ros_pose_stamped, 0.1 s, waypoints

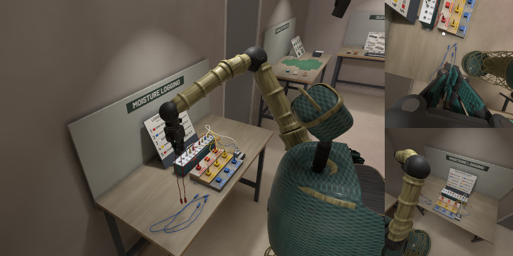R 638 -73 463, -5 -20 -98, -96 27 -1, 3. Base. Camera 228 808 1166, 31 -80 -52, -94 -33 -5
pose: {position: {x: 0.6380, y: -0.0734, z: 0.4627}, orientation: {x: 0.601, y: -0.793, z: 0.064, w: 0.079}}
gripper: {position: 0.0029}
base: {forward: 0.0000, left: 0.0000, turn_left: 0.000}

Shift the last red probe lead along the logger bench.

pose: {position: {x: 0.6373, y: -0.0729, z: 0.4636}, orientation: {x: 0.601, y: -0.793, z: 0.064, w: 0.079}}
gripper: {position: 0.0000}
